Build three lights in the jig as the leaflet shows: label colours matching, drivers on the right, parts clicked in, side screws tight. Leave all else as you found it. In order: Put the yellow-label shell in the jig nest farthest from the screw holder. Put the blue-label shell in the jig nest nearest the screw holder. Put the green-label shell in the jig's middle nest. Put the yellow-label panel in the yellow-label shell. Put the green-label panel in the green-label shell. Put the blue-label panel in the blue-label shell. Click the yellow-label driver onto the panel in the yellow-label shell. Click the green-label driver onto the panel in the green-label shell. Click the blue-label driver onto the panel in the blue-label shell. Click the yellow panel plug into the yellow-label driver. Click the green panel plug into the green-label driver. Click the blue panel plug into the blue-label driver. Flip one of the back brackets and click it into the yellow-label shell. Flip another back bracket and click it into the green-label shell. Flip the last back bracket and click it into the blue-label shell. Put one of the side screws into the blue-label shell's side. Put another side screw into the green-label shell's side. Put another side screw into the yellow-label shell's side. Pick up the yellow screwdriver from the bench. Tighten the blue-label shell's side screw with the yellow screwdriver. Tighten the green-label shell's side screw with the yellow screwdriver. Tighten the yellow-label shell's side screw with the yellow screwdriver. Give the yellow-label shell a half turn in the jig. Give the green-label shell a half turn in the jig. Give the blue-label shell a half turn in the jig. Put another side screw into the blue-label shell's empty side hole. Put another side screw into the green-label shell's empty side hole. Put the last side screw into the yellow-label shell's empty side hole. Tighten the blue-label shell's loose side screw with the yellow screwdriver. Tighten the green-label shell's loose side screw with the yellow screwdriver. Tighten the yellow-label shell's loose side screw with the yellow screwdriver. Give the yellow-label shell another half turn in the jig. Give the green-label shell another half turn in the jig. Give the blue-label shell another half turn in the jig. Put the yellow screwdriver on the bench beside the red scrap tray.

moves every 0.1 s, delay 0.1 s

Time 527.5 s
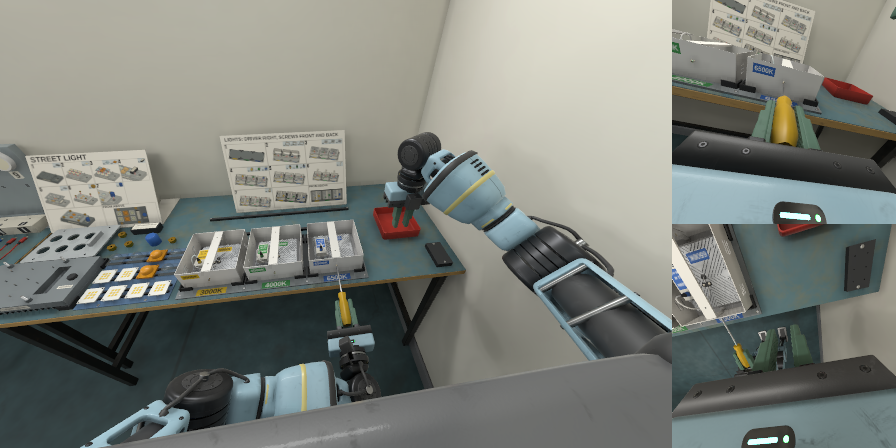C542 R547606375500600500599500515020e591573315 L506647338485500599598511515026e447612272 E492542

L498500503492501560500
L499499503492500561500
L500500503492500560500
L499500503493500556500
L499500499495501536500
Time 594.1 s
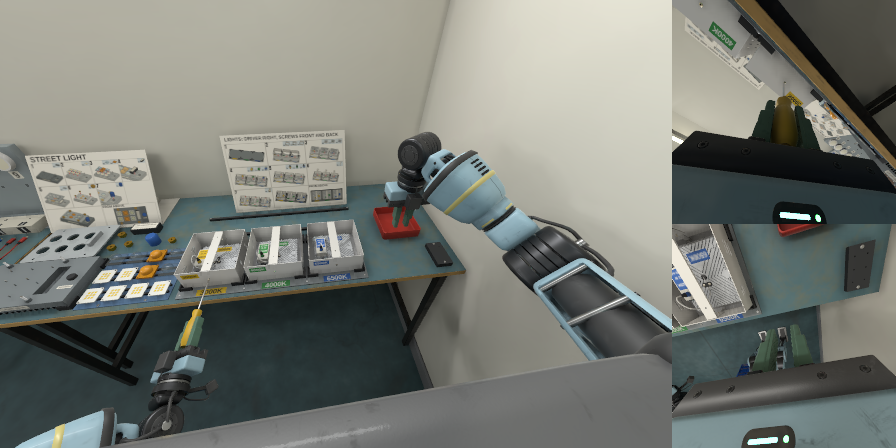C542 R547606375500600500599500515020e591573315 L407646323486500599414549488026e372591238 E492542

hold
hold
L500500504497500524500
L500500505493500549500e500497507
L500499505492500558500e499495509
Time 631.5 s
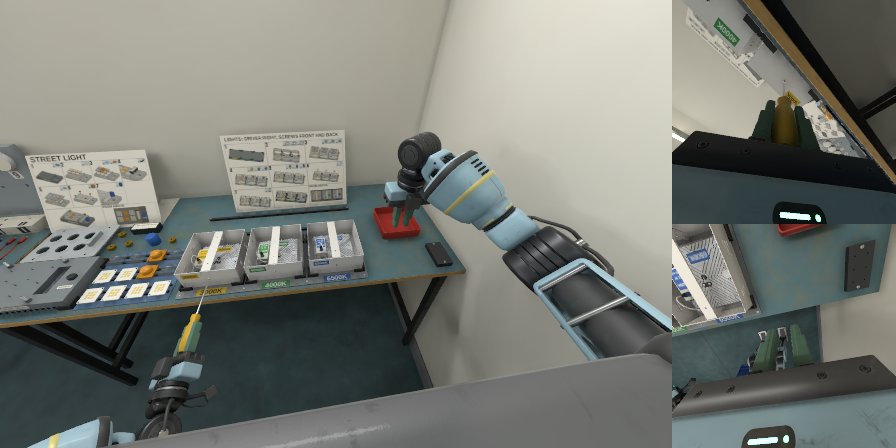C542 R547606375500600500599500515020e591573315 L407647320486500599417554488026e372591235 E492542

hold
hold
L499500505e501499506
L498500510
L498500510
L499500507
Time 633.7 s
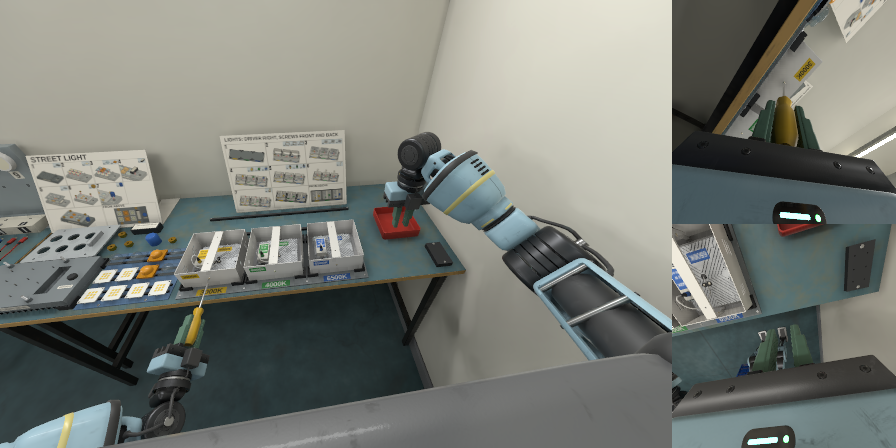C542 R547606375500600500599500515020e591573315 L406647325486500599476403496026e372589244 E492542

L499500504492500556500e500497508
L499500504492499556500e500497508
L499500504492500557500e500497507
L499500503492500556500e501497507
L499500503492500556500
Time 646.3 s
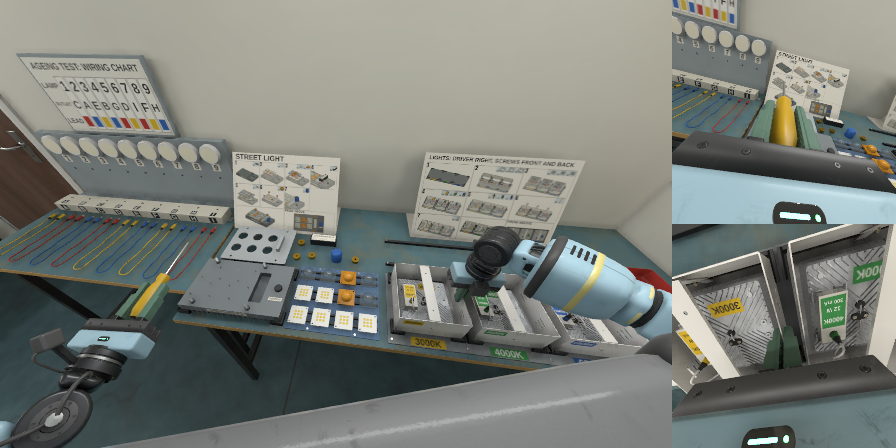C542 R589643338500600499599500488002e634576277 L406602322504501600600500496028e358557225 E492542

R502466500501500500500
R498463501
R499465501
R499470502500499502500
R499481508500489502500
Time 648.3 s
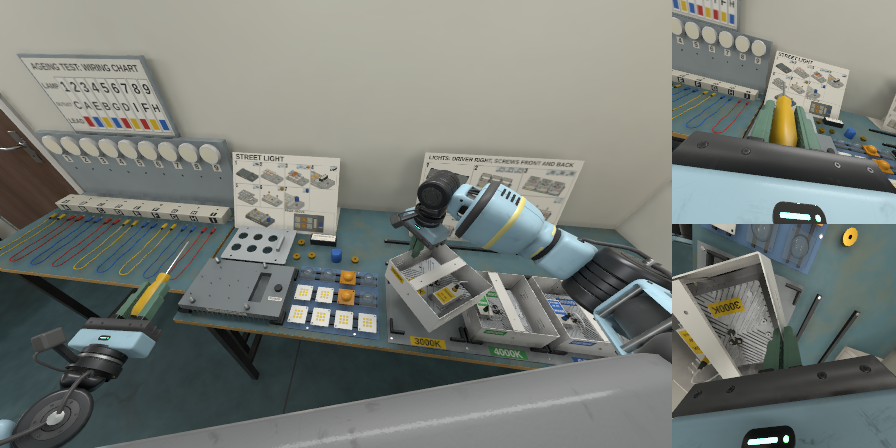C542 R554622359499600501439498579002e610574305 L406603322504500600600500496028e358557226 E492542

R482498475499460499500e500499501
R487498475499463499500
R492498477499468499500
R495500480499474499500
R497509488499485499500
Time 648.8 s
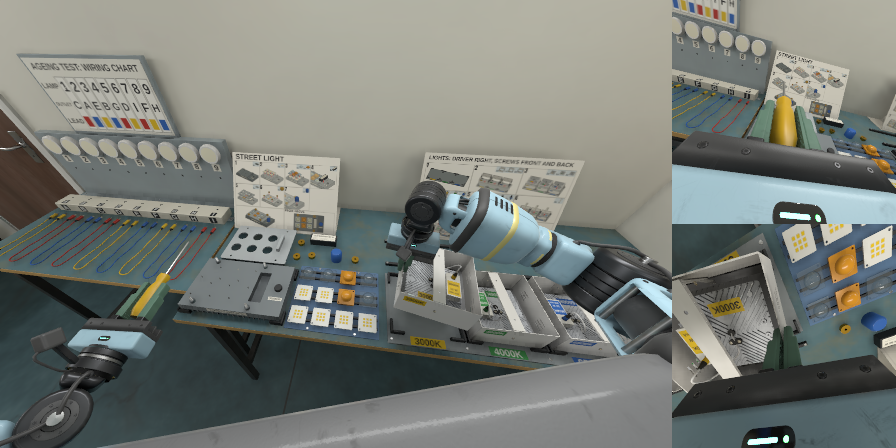C542 R546621347499600500403499526002e611574304 L406603322504500600600500496028e358557226 E492542

R499518496
R500526500500500498500
R501529500
R501524499
R500515500
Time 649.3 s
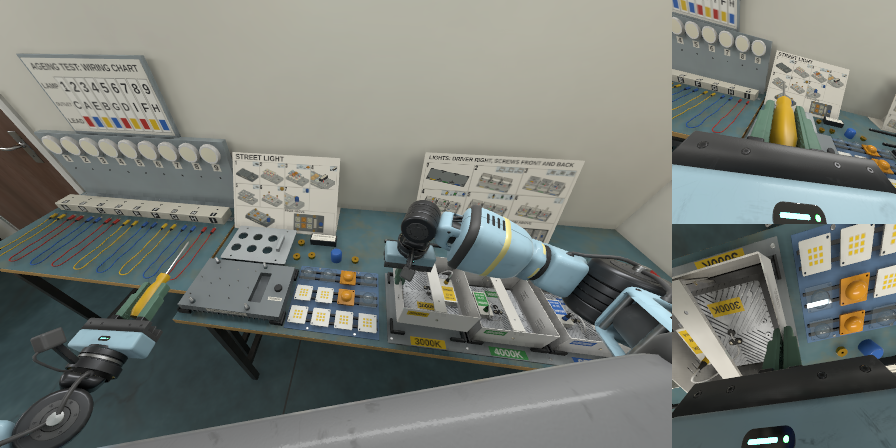C542 R545633344499600500401499512002e611578302 L406603322504501600600500496028e358557226 E492542

R500507500
hold
R500498500500500497500
hold
hold
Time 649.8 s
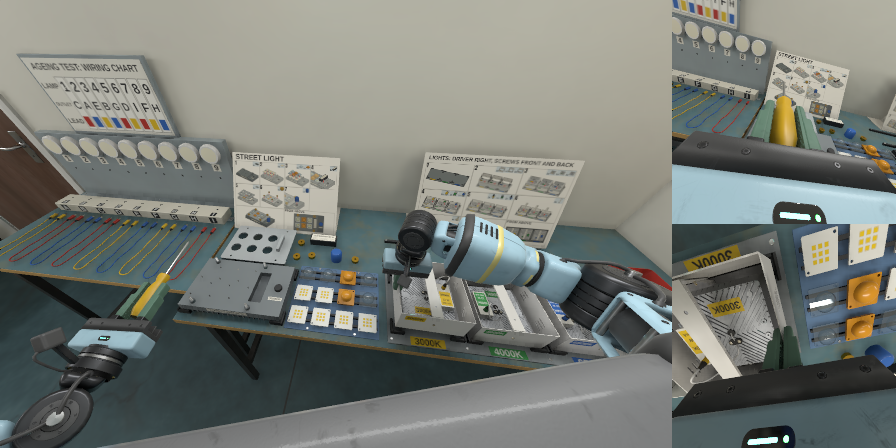C542 R545637344499600500401499512002e610580301 L406602322504500600600500496028e358557226 E492542

hold
R501503500
R501508501
R501511501
R501510500
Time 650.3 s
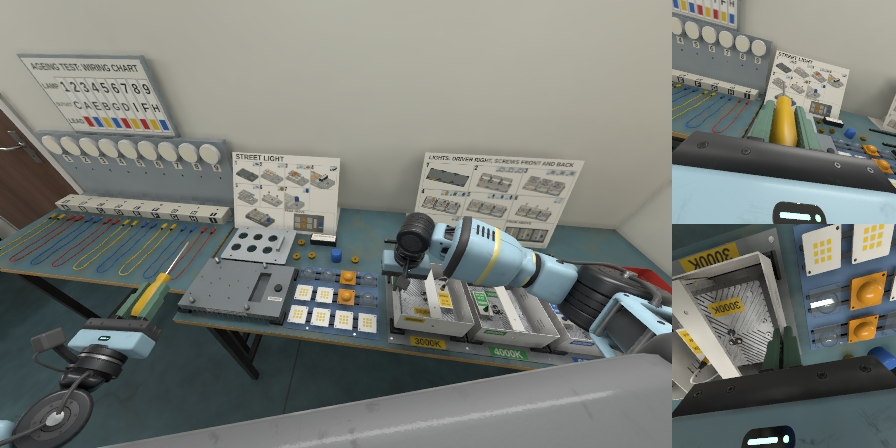C542 R545640344500600500401500512002e610581301 L406603322504501600600500496028e358557226 E492542

R501509499
R500508499
R500504500
hold
R501500500
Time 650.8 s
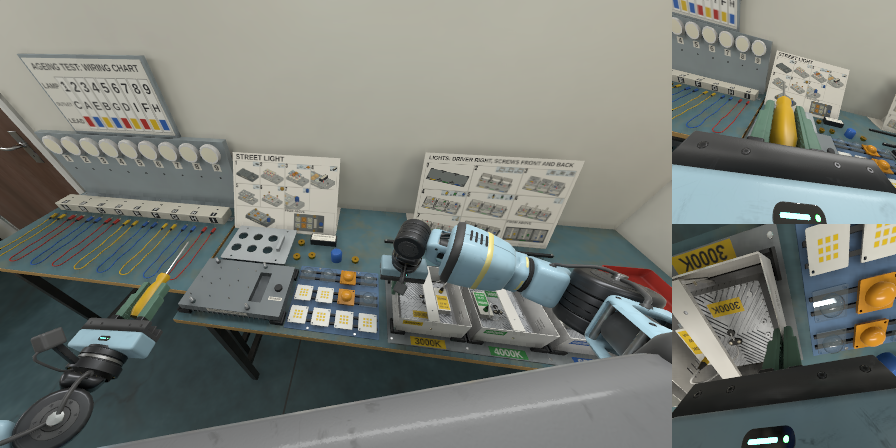C542 R545644344501600500401501512002e609583301 L406603322504500600600500496028e358557226 E492542

hold
hold
R501502500500500502511
hold
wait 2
R499491500
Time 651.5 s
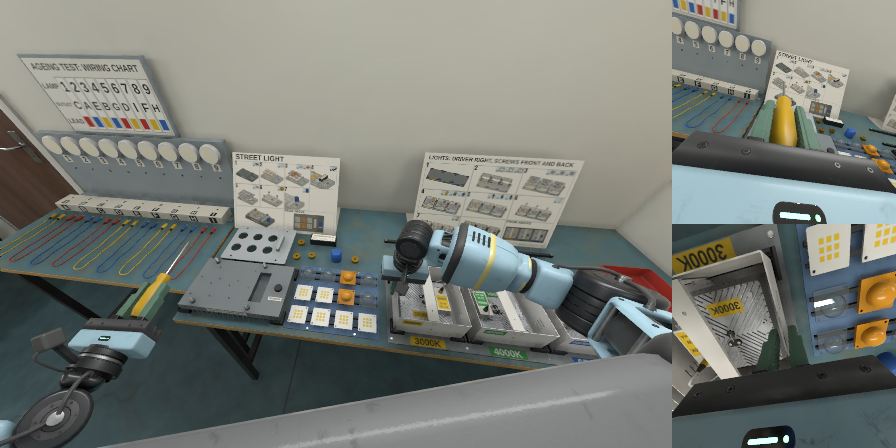C542 R546645344499600500401499512013e609583301 L406603322504501600600500496028e358557226 E492542

R500476500
R509468499
R524472497
R538483495500499499500
R547493494
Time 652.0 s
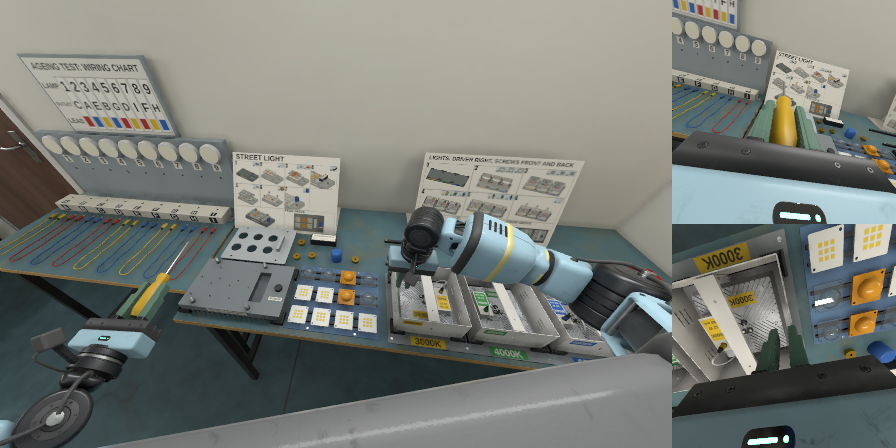C542 R550634343499600500401499512013e615578300 L406603322504500600600500496028e358557226 E492542

R551500493
R553502493
R552501493
R552501494
R547501495
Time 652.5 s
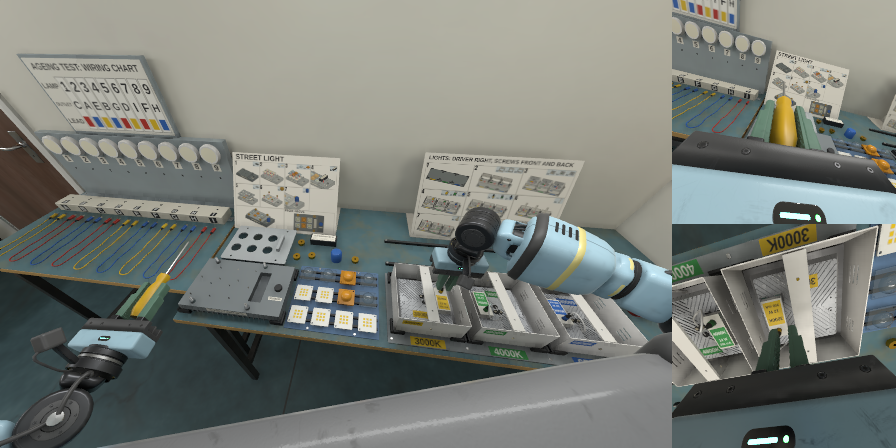C542 R577633340500600500401500512013e631569285 L406603322504500600600500496028e358557226 E492542

R538501495
R523501496
R510500499
R502500500
hold
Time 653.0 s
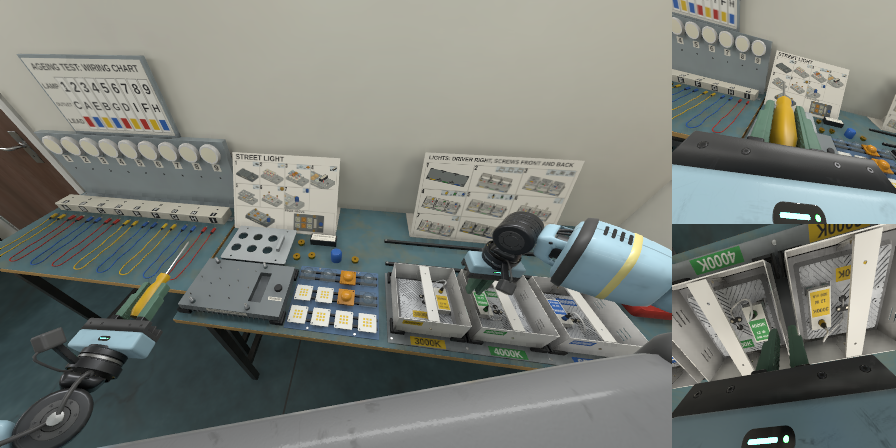C542 R594633338500600500401500512013e638563276 L406603322504500600600500496028e358557226 E492542

hold
hold
R502511500
R503522501
R502526501
R501522501e497505503
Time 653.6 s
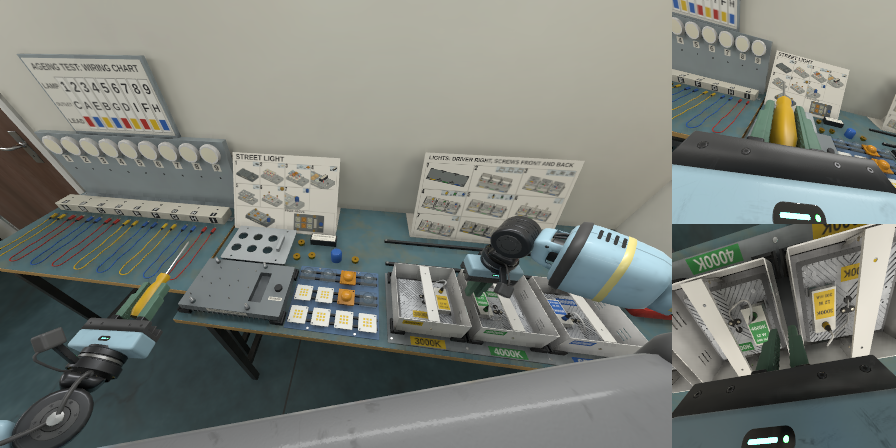C542 R595638338500600500401500512013e638565276 L406603322504500600600500496028e358557226 E492542

R500513500
R500504500
hold
R500500500500500500487
hold
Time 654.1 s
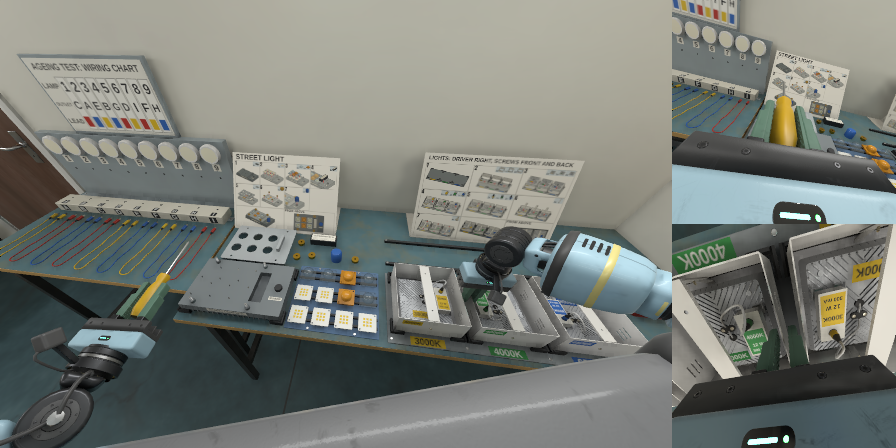C542 R595644338500600500401500512013e637567277 L406603322504500600600500496028e358557226 E492542

hold
hold
hold
hold
R500496500
R500491500
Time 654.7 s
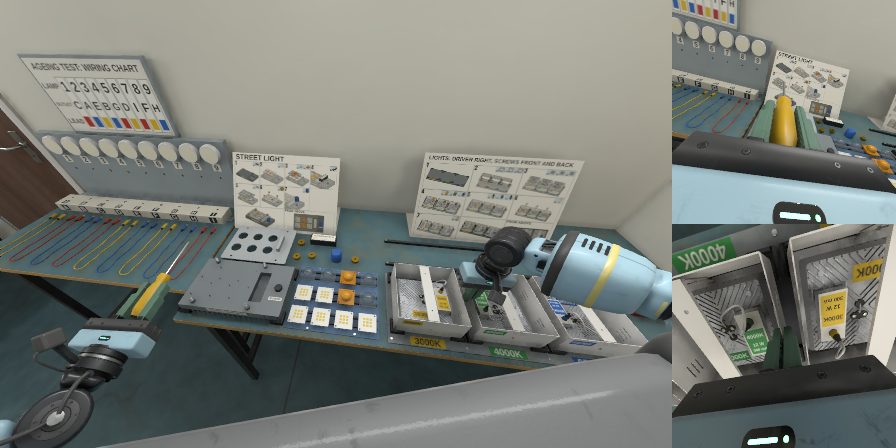C542 R595644338500600500401500512002e637566277 L406603322504501600600500496028e358557226 E492542

R500482500
R501475500
R500466500
R500463500
R500466500
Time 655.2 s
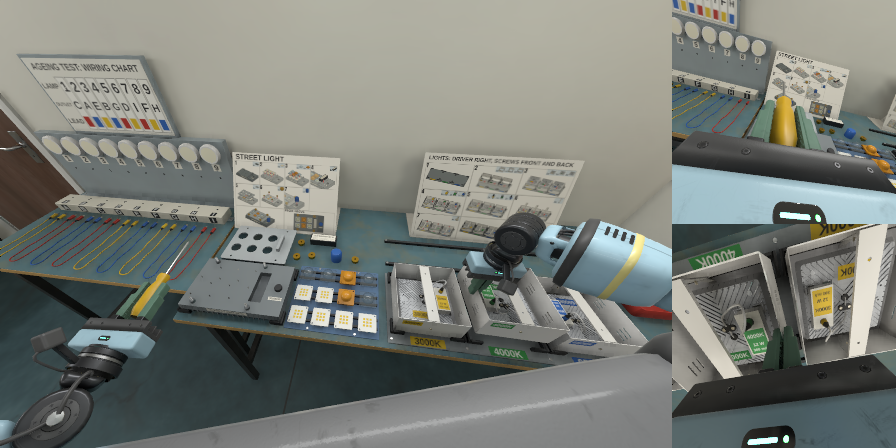C542 R595632338499600500401499512002e639563276 L406602322504500600600500496028e358557226 E492542

R501473501500502498500
R503481508500511498500
R505488516500522499500
R508495522499530499500
R512498524499534499500
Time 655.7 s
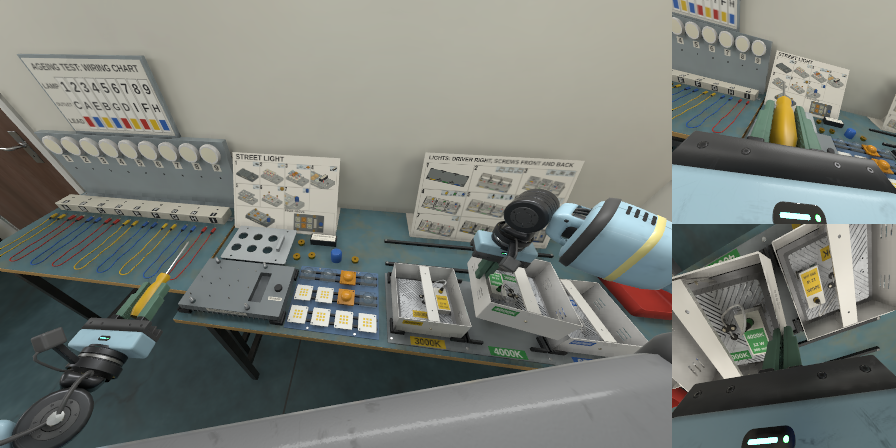C542 R596621343499600500406499535002e639560277 L406603322504500600600500496028e358557226 E492542

R516498525500539499500
R522499523500542498500
R528499520499545499500e495500508
R532499516499547499500e498498505
R536498510499549499500e501497500
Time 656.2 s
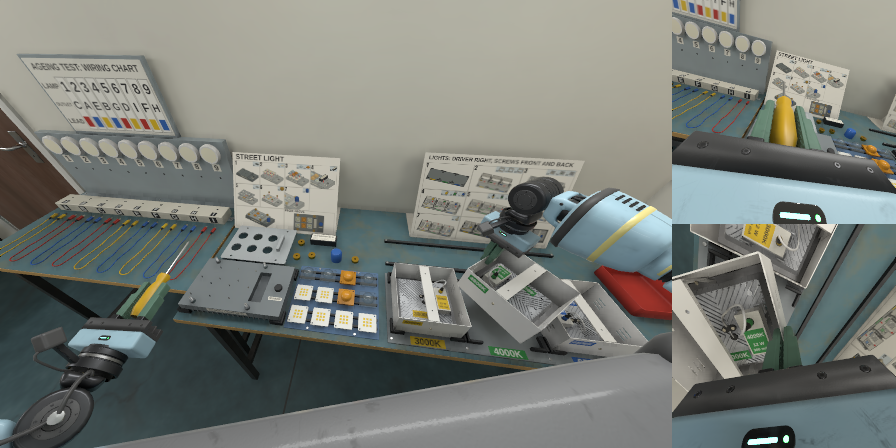C542 R608621355499600501459499591002e635563282 L406603322504500600600500496028e358557226 E492542

R537499503498550499500e502498498
R539497496498551499500e505495493
R537499489498550499500e508494487
R533498482498549500500e511491482
R528498477498548501500
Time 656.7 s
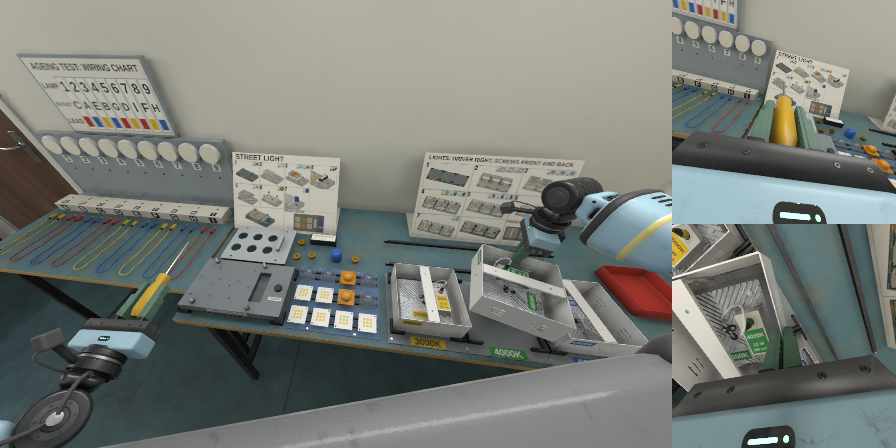C542 R628621354501600501551499586002e638560278 L406603322504501600600500496028e358557226 E492542

R523498473498546501500
R518498471498543500500
R511497471498540501500
R506498473499537501500
R503498476499532501500
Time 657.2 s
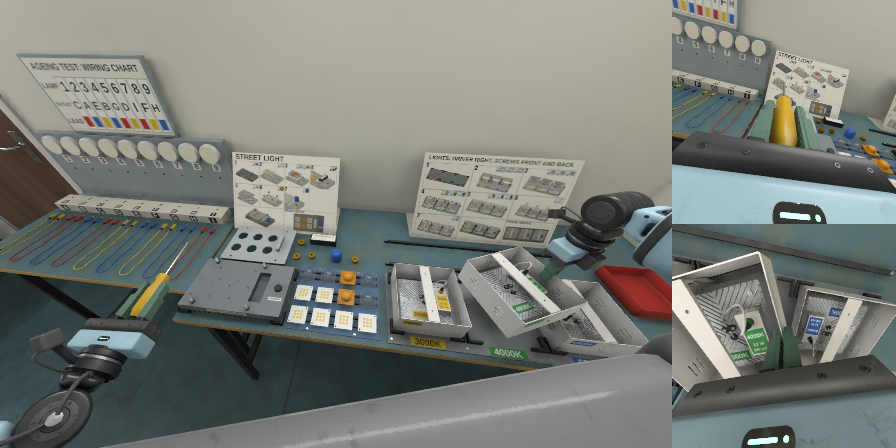C542 R638621340501600500598499520002e644553265 L406602322504500600600500496028e358557226 E492542

R500500479499526502500
R499508488499515502500
R499517496
R499526500500500502500
R499529500
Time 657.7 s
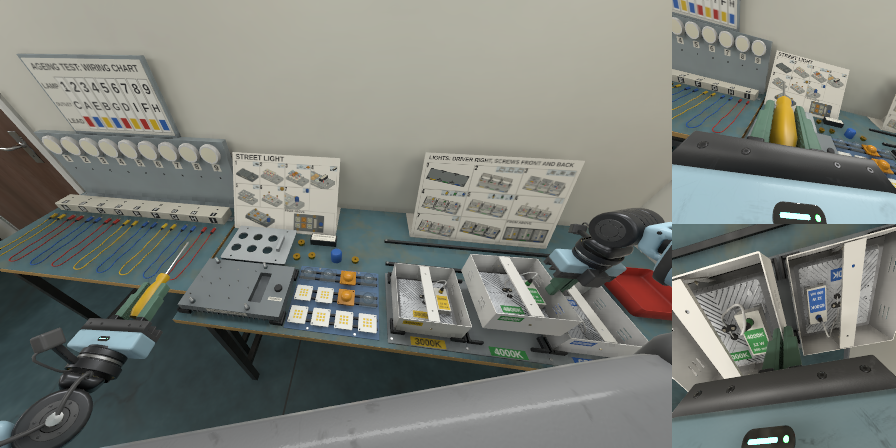C542 R639629333501600499599499489002e646550260 L406602322504501600600500496028e358557225 E492542

R499524499
R499516500
R500506500
hold
R499498500501500502500
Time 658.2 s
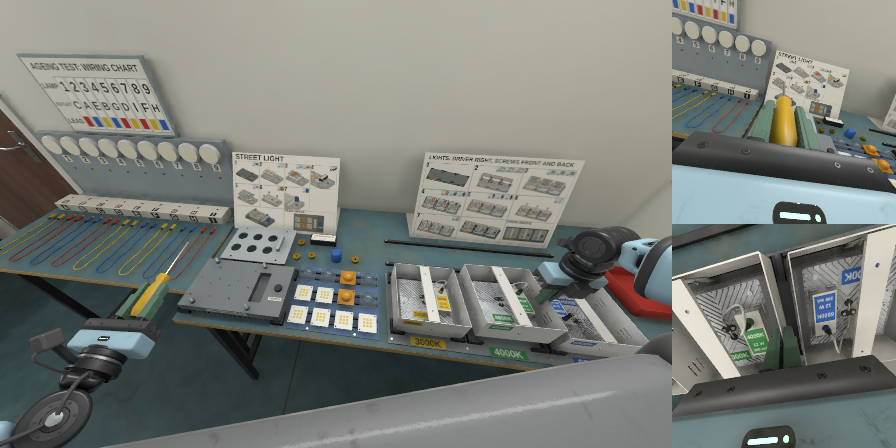C542 R639637333501600499599499489002e645553262 L406602322504500600600500496028e358557225 E492542

R499498500501501502500
hold
hold
R499498500501500502500
hold
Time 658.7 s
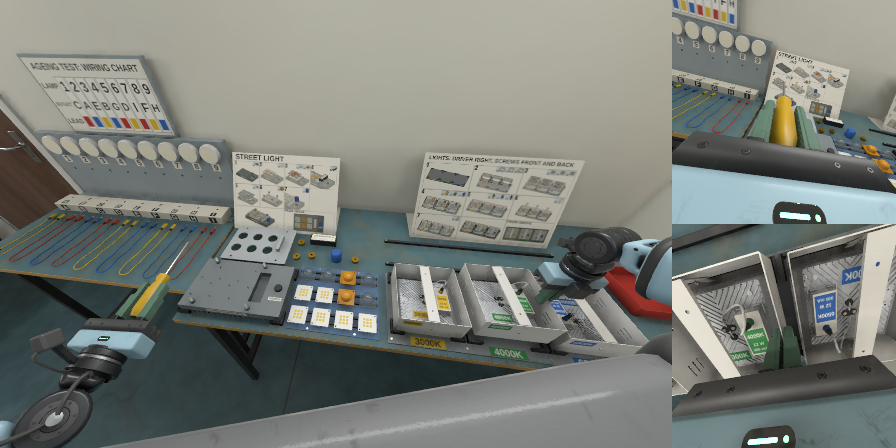C542 R639637333500600500599500488002e645552262 L406602322504500600600500496028e358557225 E492542

R499500498
R497505496
R497509496
R498510498
R499509500
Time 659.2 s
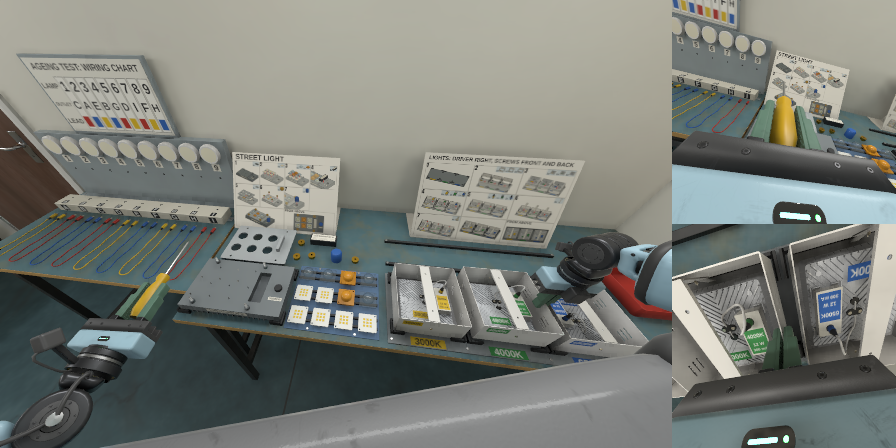C542 R638640331500600500599500488002e646552262 L406602322504500600600500496028e358557226 E492542

R499509501
R499506500
R499502499
hold
hold
R499502499500500500511
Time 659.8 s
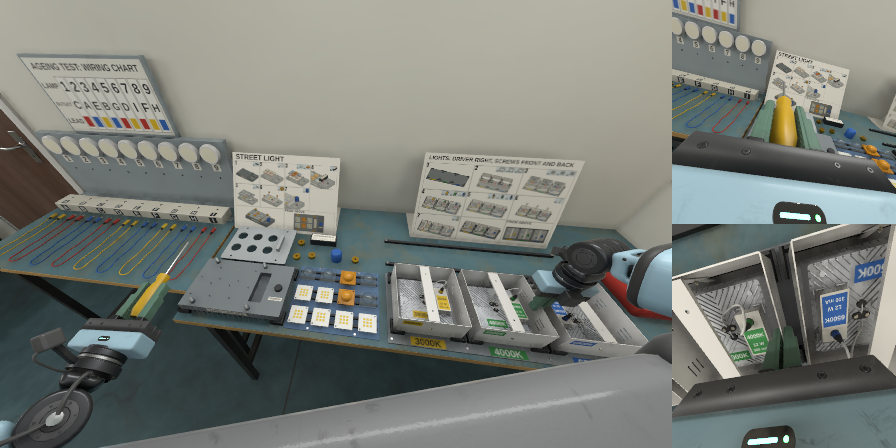C542 R638644332500600500599500488002e645554263 L406603322504500600600500496028e358557226 E492542

hold
hold
hold
R501491501
R501476500
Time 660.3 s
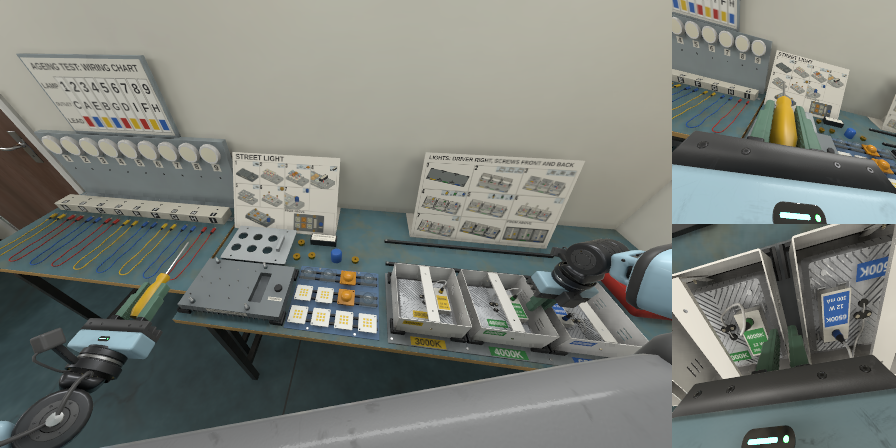C542 R638643331500600500599500488013e645554262 L406603322504501600600500496028e358557226 E492542

R509468499
R524472498
R540483497
R549495495
R553501494
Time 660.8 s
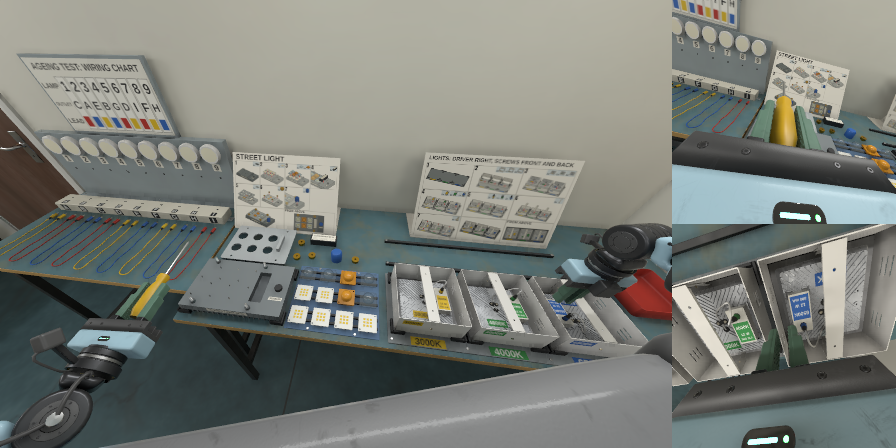C542 R650632331500600500599500488013e647548259 L406602322504500600600500496028e358557226 E492542

R554502494
R553502495
R553502495
R548502496
R539502496
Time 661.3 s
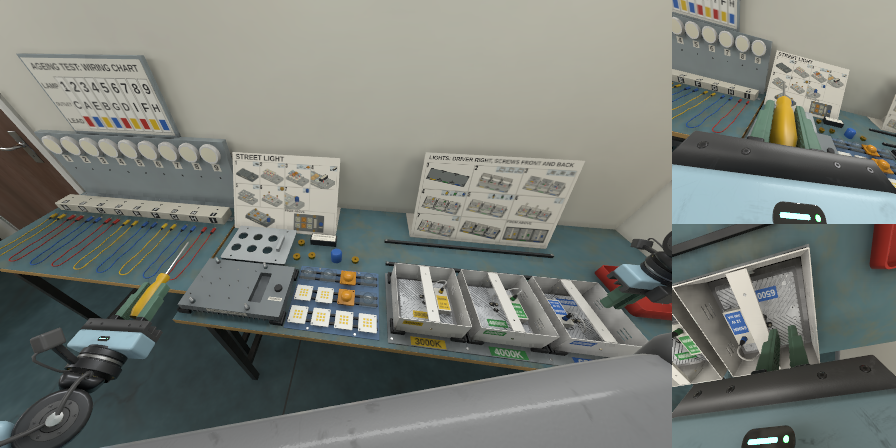C542 R679632327499600500599501488013e646552262 L406602322504500600600500496028e358557226 E492542

R525501497
R511500499
hold
hold
hold
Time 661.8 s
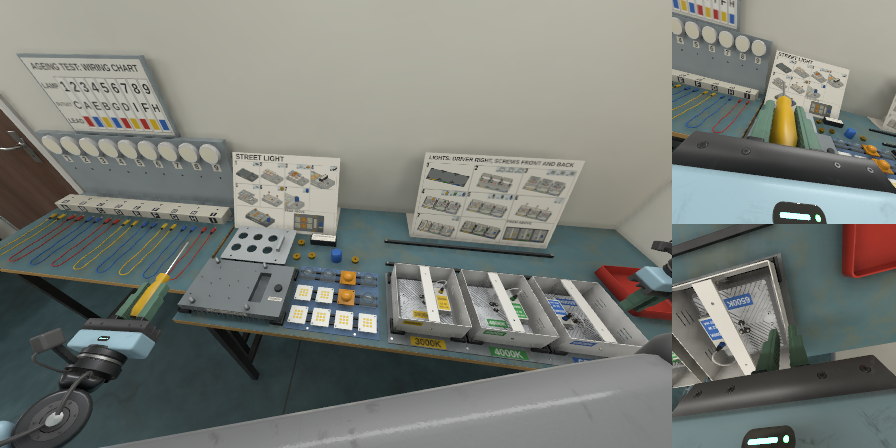C542 R688633326500600500599500488013e643558267 L406602322504500600600500496028e358557226 E492542

hold
R501512499
R502523497
R501527498e494511509
R501523499
R500513500
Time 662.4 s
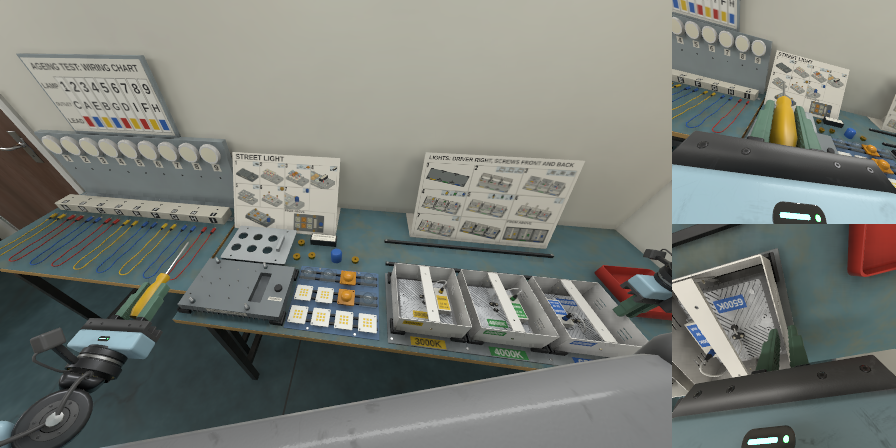C542 R689641326500600500599500488013e642561270 L406602322504500600600500496028e358557226 E492542

R499505500
hold
R500500500500500500487
R500500500
hold
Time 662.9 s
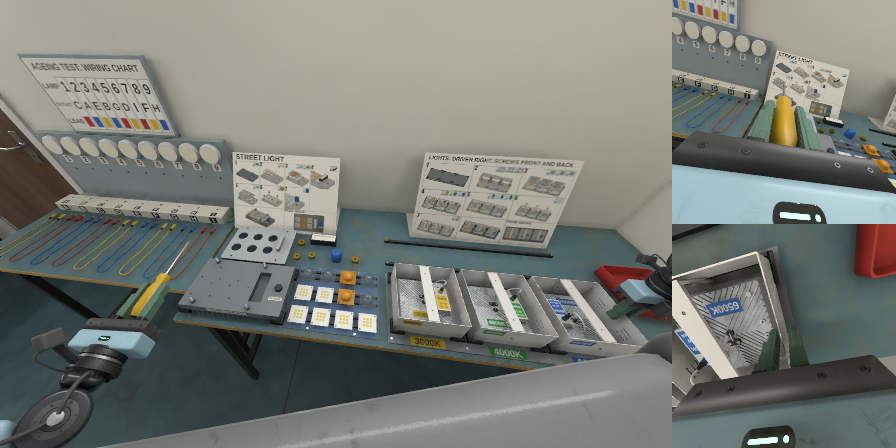C542 R688644326500600500599500488004e641563271 L406603322504500600600500496028e358557226 E492542

hold
R501500500500500500500
hold
hold
R501496500
R501491500
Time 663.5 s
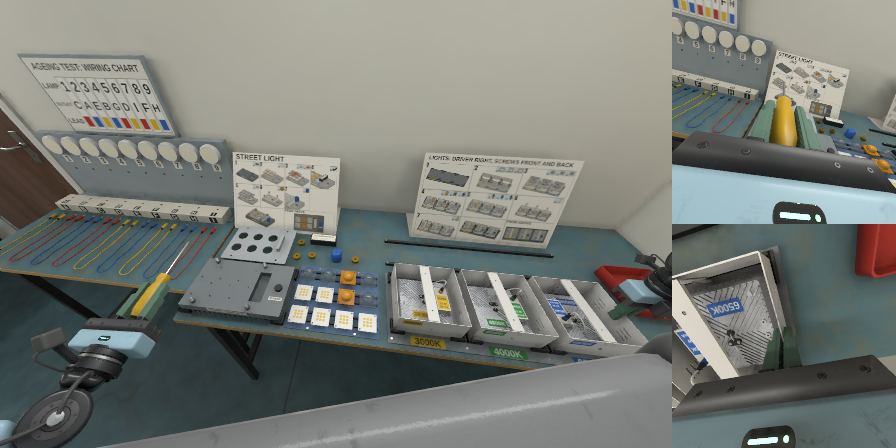C542 R688644326500600500599500488002e641563271 L406603322504500600600500496028e358557226 E492542

R501481500
R501472500
R501465500
R499461500
R499464500
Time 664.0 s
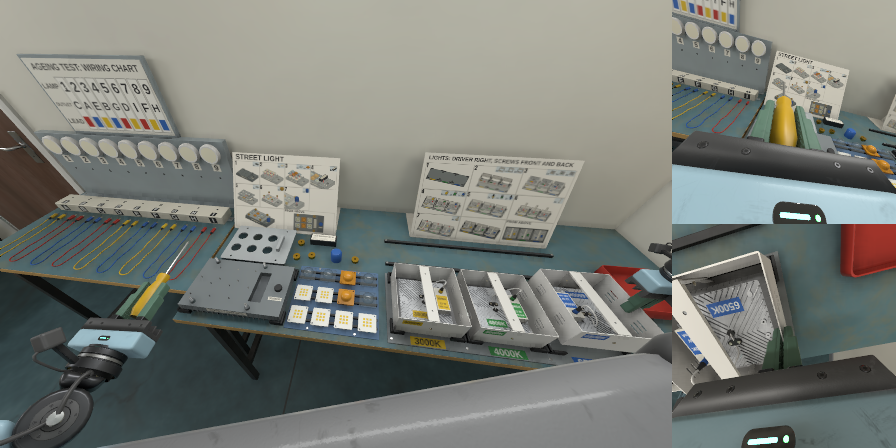C542 R688633326502600499599498488002e643557267 L406602322504500600600500496028e358557226 E492542

R499471501501498501500
R499481508500489501500
R500488516500478502500
R496495524500470502500
R493499527500466501500
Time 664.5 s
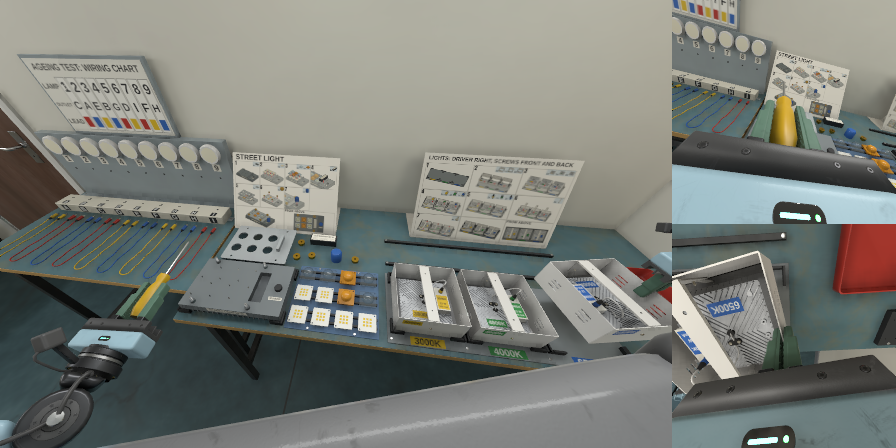C542 R689621331501600500599499512002e643554268 L406603322504501600600500496028e358557226 E492542

R488500528500462501500
R483499528500458501500
R477498526500455501500
R472498523500453502500
R467498518499451501500e499499501
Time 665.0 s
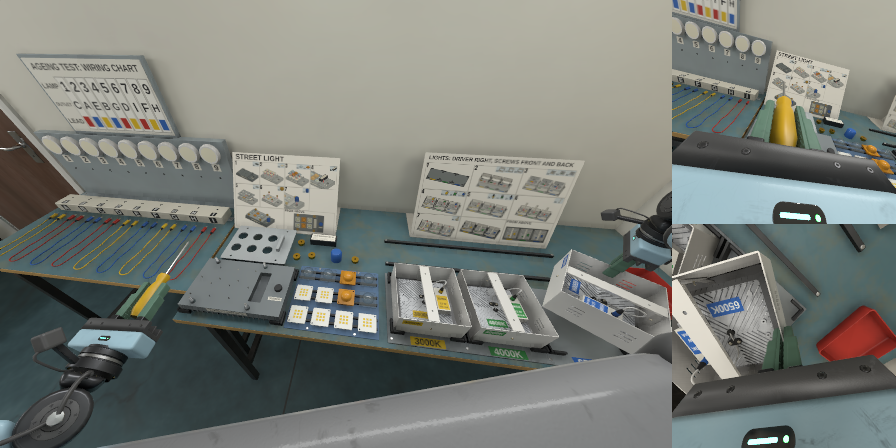C542 R680622346502600500562499579002e637559281 L406603322504500600600500496028e358557226 E492542

R463498513499450501500e504497494
R462498504499450502500e507497487
R461498497498450502500e508495484
R463497490499450501500
R466498485499452500500
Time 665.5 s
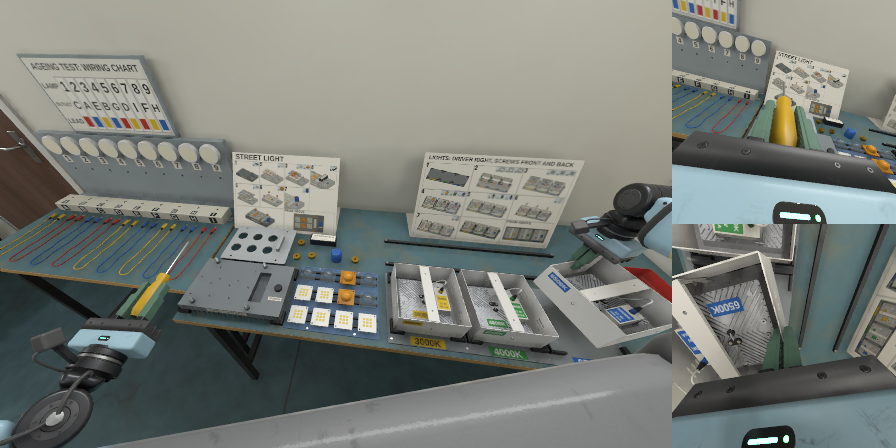C542 R660622350500600501471499596002e639557276 L406602322504500600600500496028e358557226 E492542

R471498479498454500500
R476498476498457500500
R482498474499460499500
R487498475499463499500
R491498477499468499500
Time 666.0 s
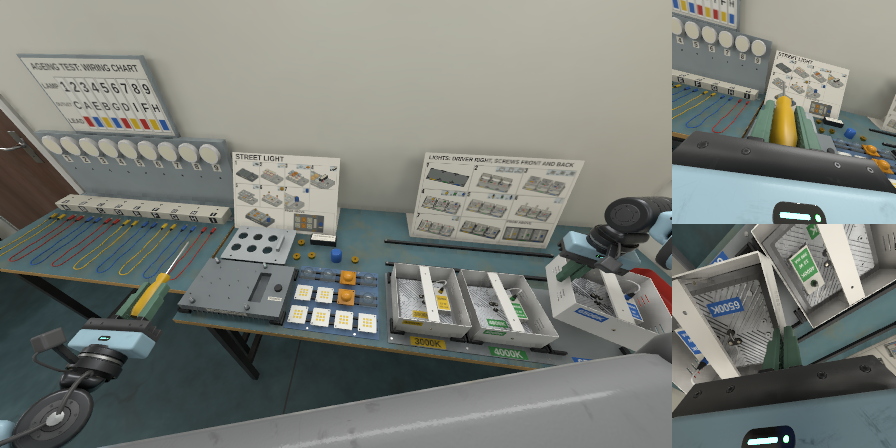C542 R646622337499600501407499536002e646549261 L406602322504500600600500496028e358557226 E492542

R494500480499474499500
R498507488499485499500
R500517496
R500526500499500498500
R501530500500501497500
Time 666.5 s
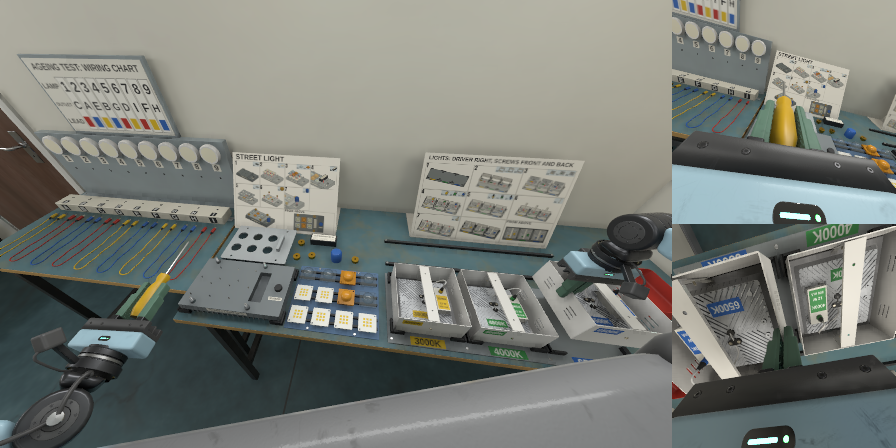C542 R645627331498600500401498512002e647547258 L406603322504500600600500496028e358557226 E492542

R501524500
R500516499
R501506500
hold
R500498500500499497500
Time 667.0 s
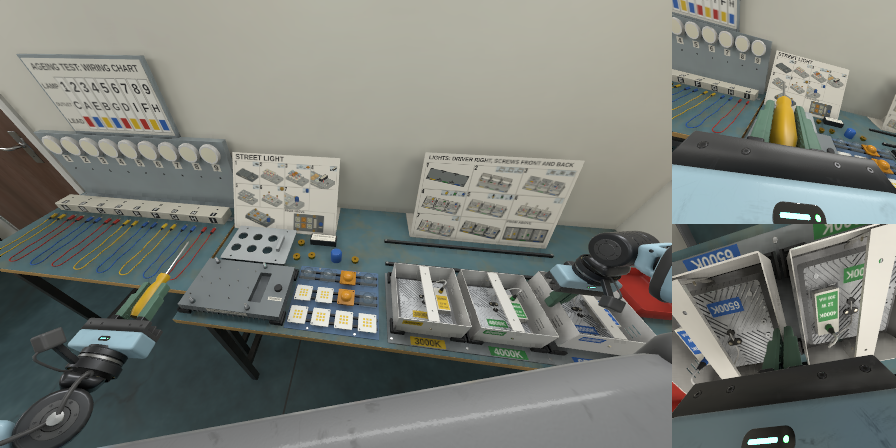C542 R645637331499600500401499513002e646551261 L406602322504500600600500496028e358557226 E492542

hold
hold
hold
R501503500
R500508500
R500510500
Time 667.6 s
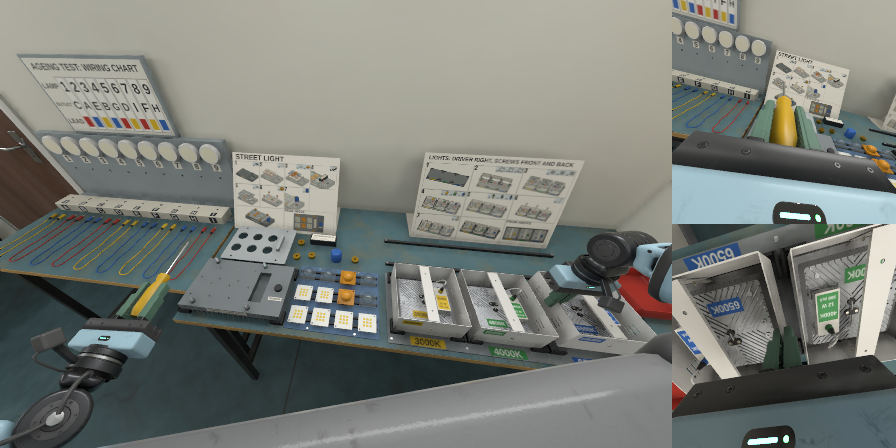C542 R645638331500600500401500512002e646551261 L406603322504500600600500496028e358557226 E492542

R500509500
R500509499
R500508499
R501504500
hold
